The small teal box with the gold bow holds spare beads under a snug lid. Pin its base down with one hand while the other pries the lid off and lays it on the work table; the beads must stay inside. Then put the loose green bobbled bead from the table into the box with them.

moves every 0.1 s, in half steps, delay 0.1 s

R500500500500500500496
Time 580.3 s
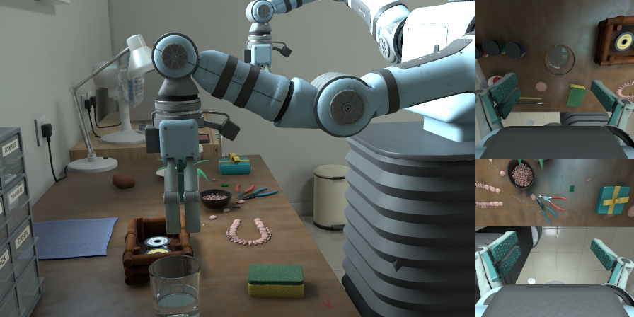C514 R514542587500600500489500599120e570465596 L480564419500600500489500599120e537525426

R504506501500508500500
R510518506500522500489
R518532510500538500500
R523544513500554500493
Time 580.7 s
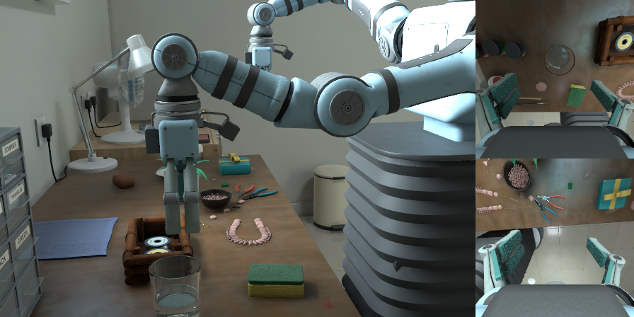C514 R516546588500600500504500600108e572470600 L480564419500600500489500599120e537525426

R525548511500560500500
R523546504500558500495
R521542500501552499500
R520538496501548499495
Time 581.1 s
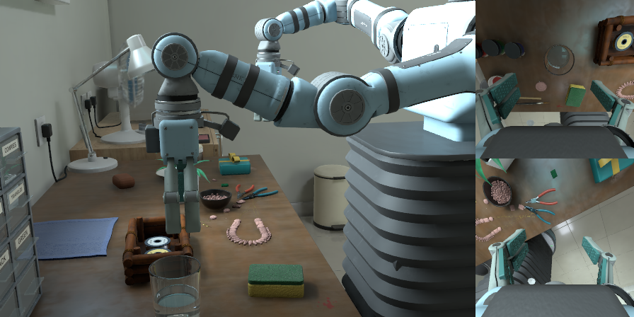C514 R520556589500600500546501589097e576484607 L480564419500600500489500599120e537525426

R518536492501548499500
R516536491500548500495
R515532489500546500500
R515532486500548500495
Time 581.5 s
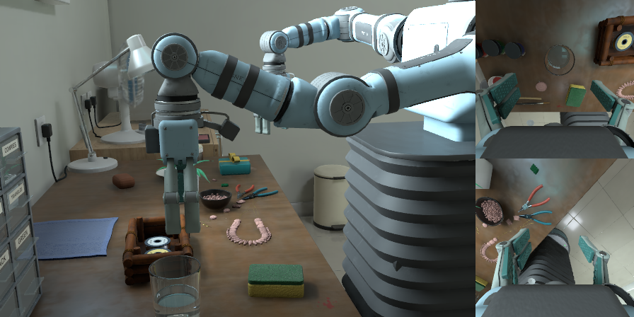C514 R524564587499600500574501568087e579496610 L480564419500600500489500599120e537525426

R513532488501548499500
R511530491500548500494e500530503
R507530498500548500500e506562503
R501530501500548500495e510590498
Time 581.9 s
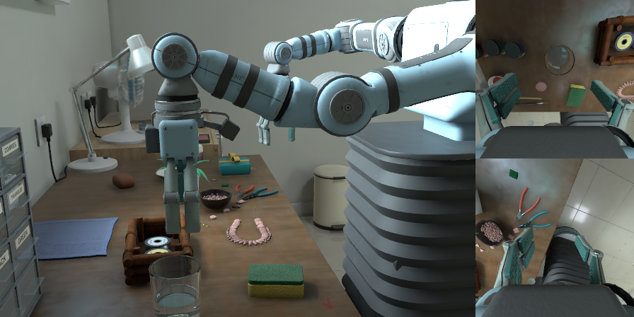C514 R526570586500600500593500537075e580505611 L480564419500600500489500599120e537524426

R497532503500548500500
R496532504500548500495
R496534502500550500500
R494534497500550500493 L501500499
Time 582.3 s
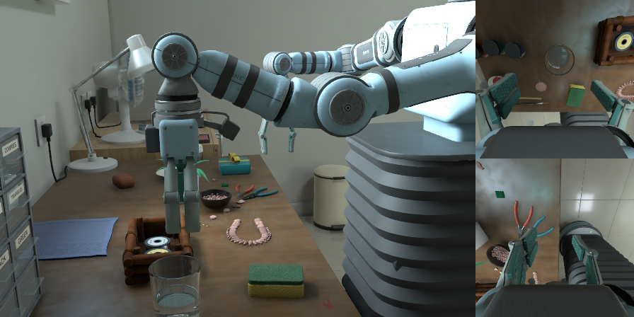C514 R525578586500600500600500501064e581521609 L480564419500600500489500599120e537525426

R493538493500554500500
R492544491501560499492
R489546485503564500500
R488546481501566501492
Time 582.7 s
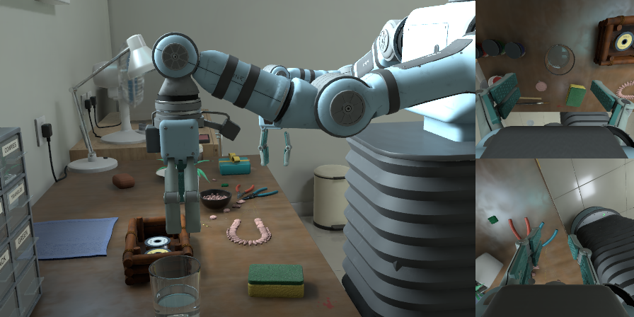C514 R523587584501600500591499459049e579538603 L480564419500600500489500599120e537525426

R486546474501566501500
R485546468501566501496
R487538470501556501500
R490528475501544501500
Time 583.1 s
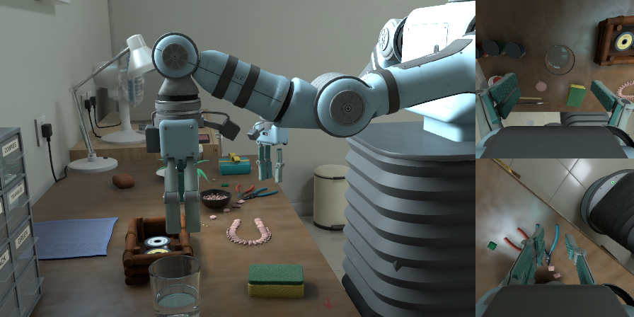C514 R520596578501600500562500421038e577552593 L480564419500600500489500599120e537525426

R494514486500526500500
R497504495
hold
hold
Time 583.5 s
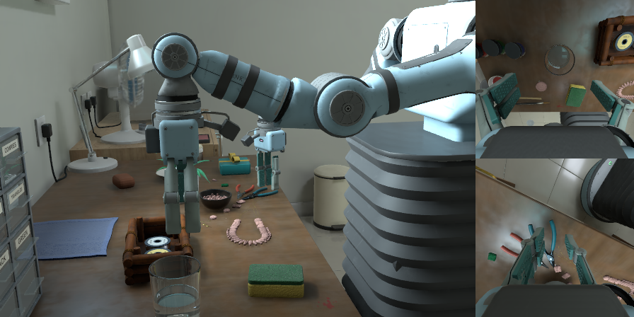C514 R519598577501600500552499415038e576554590 L480564419500600500489500599120e537525426

R500500500500500503483
R500504500
R501508499500496500500
R501510499
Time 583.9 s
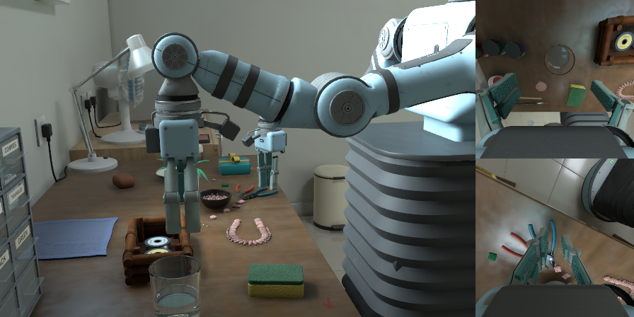C514 R519599576500600500553500415021e576555590 L480564419500600500489500599120e537525426

R500510500
R500512500
R500512500
R500510500
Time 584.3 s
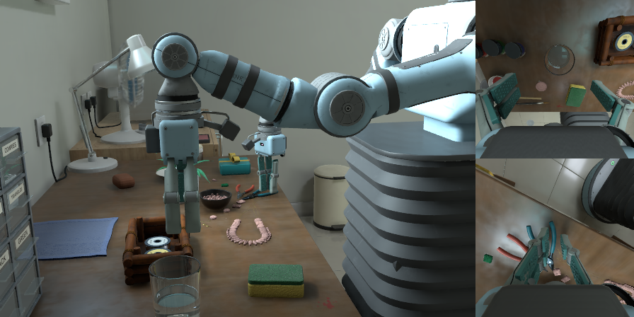C514 R519602576500600500554500416021e577556589 L480564419500600500489500599120e537525426

R500508500
R500508500
R500508500
R500508500
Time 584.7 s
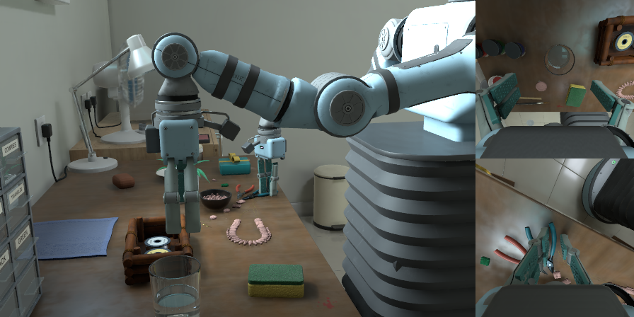C514 R519604577500600500554500416021e577557588 L480564419500600500489500599120e537525426

R501508499
R501504499500500500488
R500500500
hold
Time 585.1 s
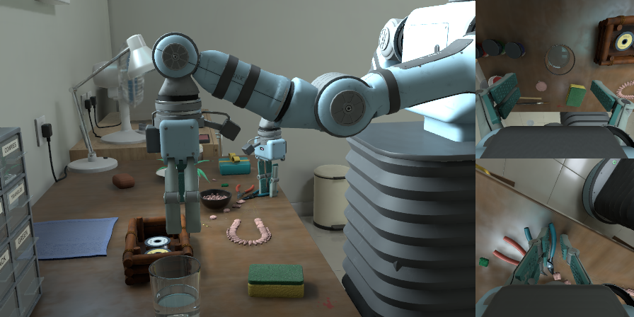C514 R519604576500600500554500416012e577557588 L480564419500600500489500599120e537525426

hold
hold
R500500500500500500496
hold
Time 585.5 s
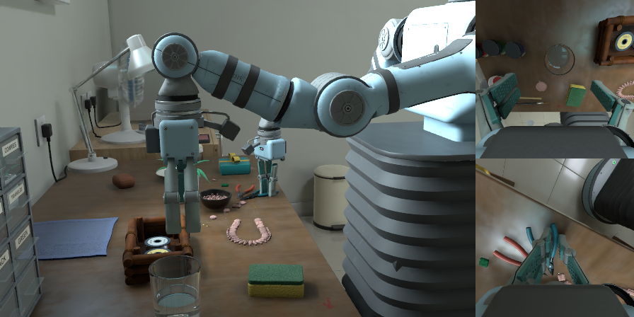C514 R519604577500600500554500416011e577557588 L480564419500600500489500599120e537525426

R500494500
R500486500
R500478500
R500470500
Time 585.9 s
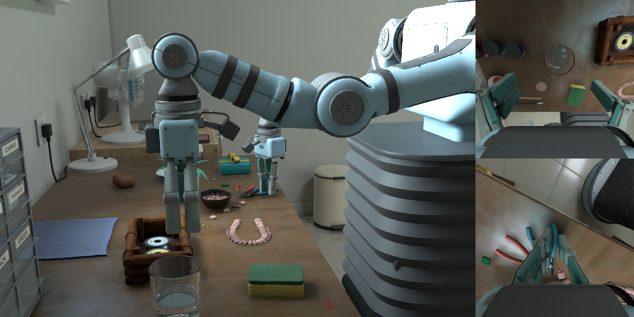C514 R519602577500600500554500416011e577556589 L480564419500600500489500599120e537525426

R501472501
R501486499
hold
R500500500
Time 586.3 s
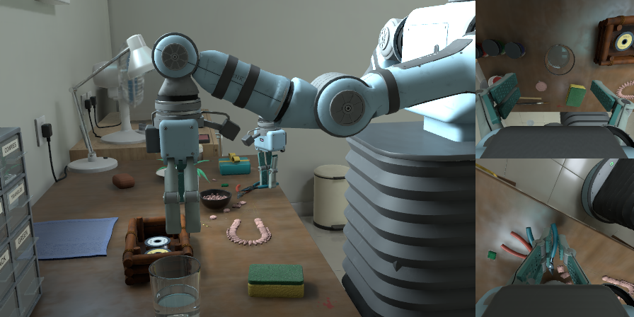C514 R519598576500600500554500416011e576554590 L480564419500600500489500599120e537525426

hold
R493498507500492500500
R481498521500476500500
R467498534501462501500
R451498542502450504500
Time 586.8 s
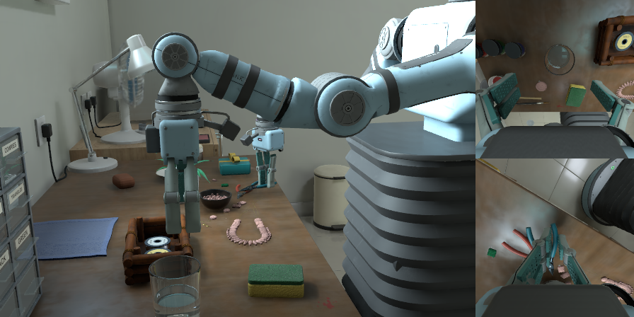C514 R516598580501600499563499423011e573553590 L480564419500600500489500599120e537525426

R442500544503440503500
R437500540503438503500
R432498531503438503500
R429496522503438503500
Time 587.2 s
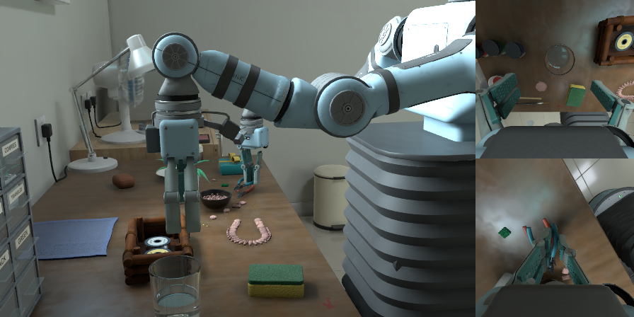C514 R504598589501600499590498456011e560551584 L480564419500600500489500599120e537525426

R431498514504438504500
R429498504504436504500
R435500498504444504500
R442506493503450503500
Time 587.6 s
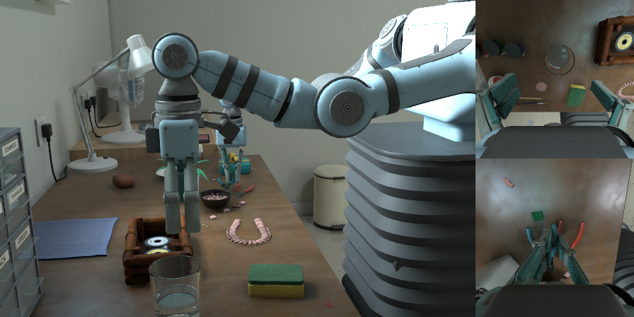C514 R489598591501600499600499500011e545545575 L480564419500600500489500599120e537525426

R460514494502466504500
R481522497
R494524500
R499516501501500501500
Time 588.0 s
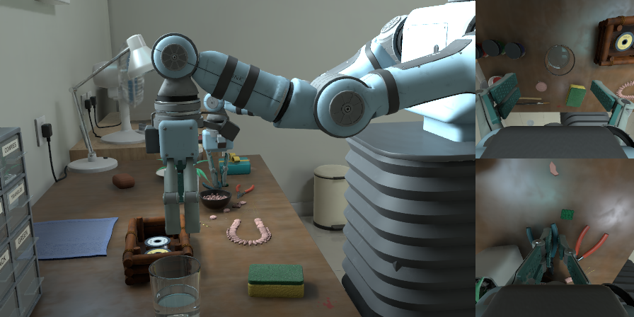C514 R483602590500600500598500520011e540541571 L480564419500600500489500599120e537525426

R500508500500498500510
hold
R500500500500500500500
R500500500
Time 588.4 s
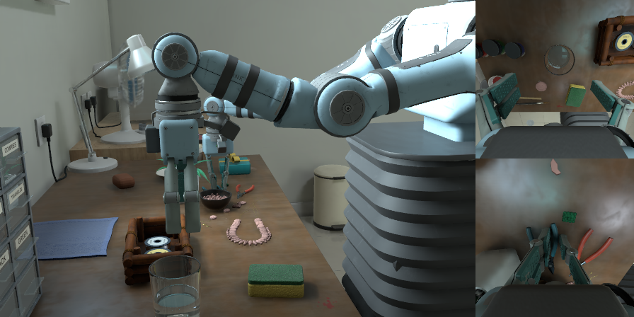C514 R483604590500600500598500521021e539541570 L480564419500600500489500599120e537525426

hold
hold
R501496499 L500496500
R501482499e500484500 L500482500e500482500
R500466500e500464500 L500464500e500466500
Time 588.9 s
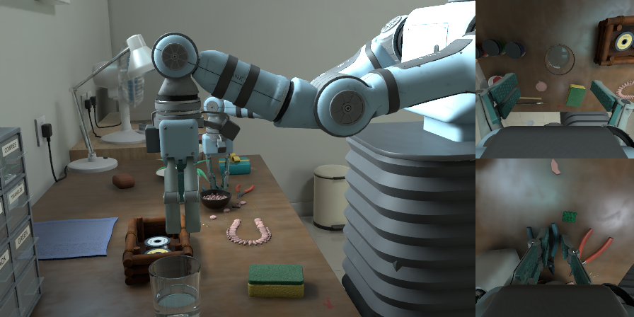C514 R483603590500600500598500520021e539540570 L480563419500600500489500599120e537523426

R500452500e500456500 L500452500e500456500
R503450500e503460503 L503452500e500456500
R501454501e501460501 L503454500e500458500
R500464500e499458499 L500462500e500460500
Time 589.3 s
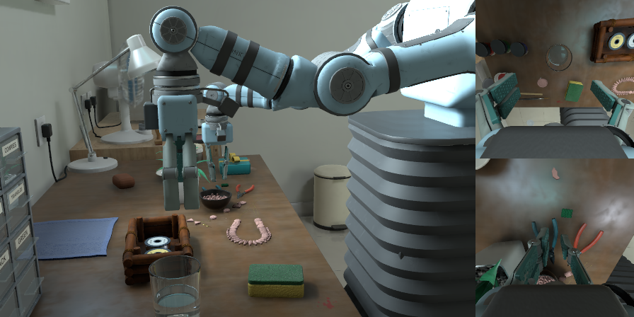C514 R483593590500600500598500520021e540531571 L480553419500600500489500599120e537514426

R500478500e498464496 L500480500e503470500
hold
hold
hold
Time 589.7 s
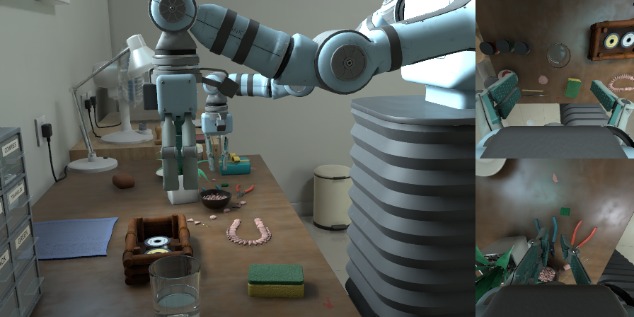C514 R483589590500600500598500520021e539526570 L480549419500600500489500599120e537510426

hold
hold
R507500522510504501512
R513500549523506502534
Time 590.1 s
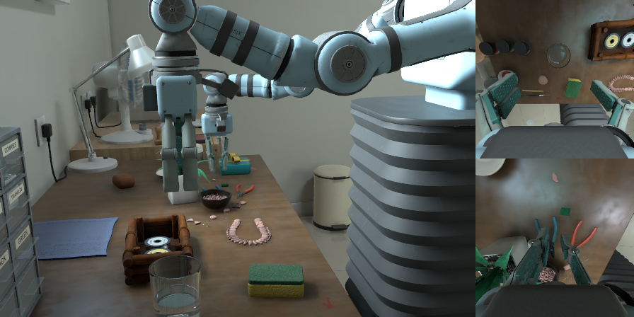C514 R483589590500600501598500520022e540527571 L480549419500600500489500599120e537510426

R520500577536510502500
R524500596543510503540
R527500608550510504523
R527500608553508507540
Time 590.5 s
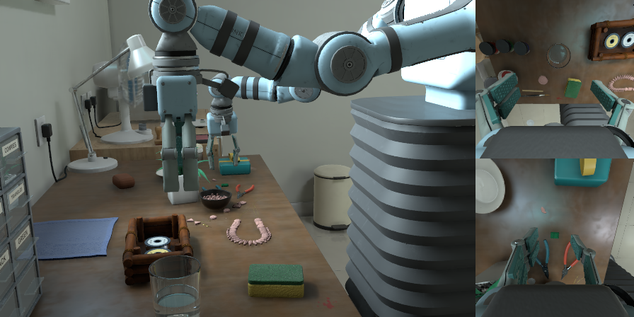C514 R487590608499596527599497513072e546532574 L480549419500600500489500599120e537510426

R525498608556504510526
R523498601556498510532
R517498580547496507500
R510498555534496507500
